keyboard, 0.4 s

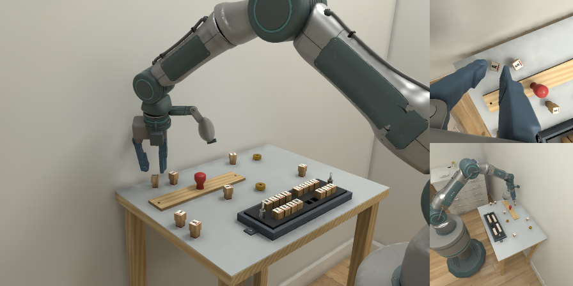R -138 430 1005, -1 96 27, 100 -1 6, 29. Camera 494, 1 34 94, 100 -2 0

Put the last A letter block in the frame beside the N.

> f1 w1
